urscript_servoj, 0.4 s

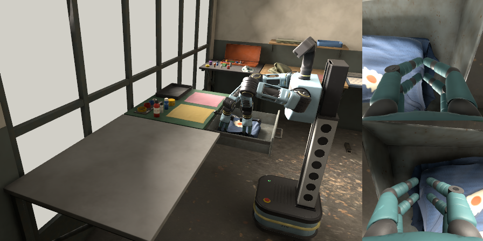R joints 85 3 -109 70 -100 79 -16, 509 -19 669, 13 -23 -96, -7 -97 22, 14, tips 19 -15 131, 19 15 131, -19 16 131, -19 -16 131. L joints 107 13 -131 112 100 -36 -4, 341 -12 669, -8 -24 -97, 1 97 -24, 0, tips 18 8 129, 19 -7 129, -19 -8 129, -19 8 129. Torso joints 530. Base. Camera 199 1776 1512, 30 -86 -40, -94 -34 3
servoj([1.4888, 0.0495, -1.9111, 1.2251, -1.7491, 1.3871, -0.2769]) # right
rq_move(224) # right
set_thumb([0.019, -0.015, 0.131]) # right
set_index([0.019, 0.015, 0.131]) # right
set_middle([-0.019, 0.016, 0.131]) # right
set_ring([-0.019, -0.016, 0.131]) # right
servoj([1.8600, 0.2184, -2.2867, 1.9502, 1.7456, -0.6319, -0.0770]) # left
rq_move(255) # left
set_thumb([0.018, 0.008, 0.129]) # left
set_index([0.019, -0.007, 0.129]) # left
set_middle([-0.019, -0.008, 0.129]) # left
set_ring([-0.019, 0.008, 0.129]) # left
set_torso([0.530])
set_base([0.000, 0.000, 0.0000])

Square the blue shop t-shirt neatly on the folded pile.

servoj([1.4729, 0.0589, -1.9116, 1.2243, -1.7532, 1.3627, -0.2803]) # right
rq_move(197) # right
set_thumb([0.019, -0.021, 0.132]) # right
set_index([0.019, 0.021, 0.131]) # right
set_middle([-0.019, 0.021, 0.131]) # right
set_ring([-0.019, -0.022, 0.131]) # right
set_thumb([0.018, -0.002, 0.124]) # left
set_index([0.019, 0.011, 0.119]) # left
set_middle([-0.019, 0.011, 0.119]) # left
set_ring([-0.019, -0.011, 0.119]) # left
set_base([0.000, 0.000, -0.0001])
